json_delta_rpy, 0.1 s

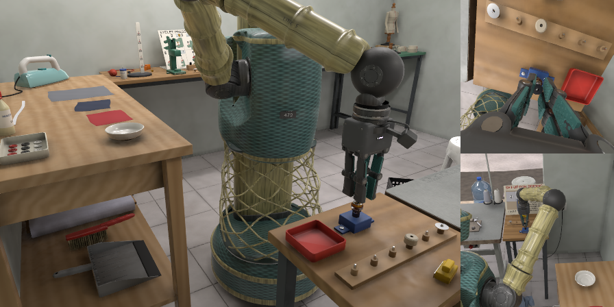R 790 -36 89, 0 0 -100, 34 -94 0, 16. Base. Camera 1363 -382 420, -92 13 -38, 15 99 -1

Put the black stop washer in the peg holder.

{"arm": {"position": {"x": 11.4, "y": 1.4, "z": 8.9}, "grip": 0.08}}
